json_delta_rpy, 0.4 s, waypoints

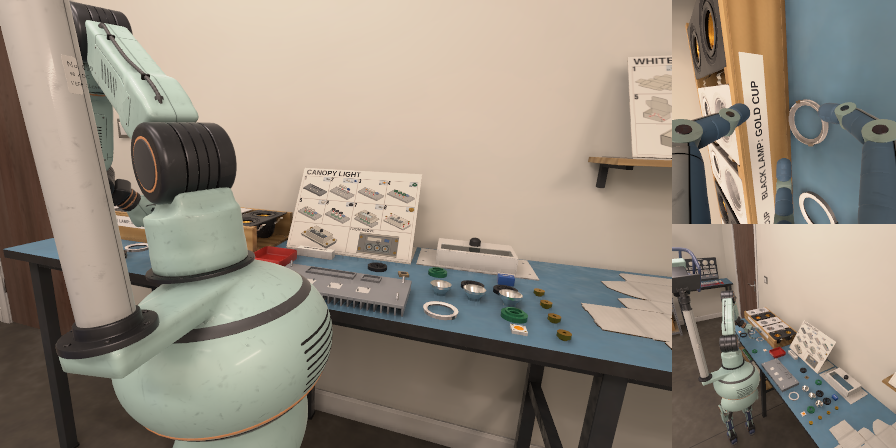R 347 -383 882, -27 -71 -66, 53 46 -71, 77, tips 0 -47 146, 41 23 146, -40 23 147. Base. Camera -412 455 1150, 28 -93 -22, -95 -30 3

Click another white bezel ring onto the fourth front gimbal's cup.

{"arm": {"position": {"x": 2.5, "y": -7.9, "z": -7.2}, "rotation": {"roll": 22.3, "pitch": -10.1, "yaw": -11.8}, "grip": 0.55, "thumb": {"thumb_x": 0.0, "thumb_y": -0.1, "thumb_z": 0.0}, "index": {"index_x": 0.3, "index_y": 0.0, "index_z": 0.0}, "middle": {"middle_x": -0.2, "middle_y": 0.0, "middle_z": -0.1}}, "base": {"forward": 0.2, "left": 0.0, "turn_left": 0.0}}
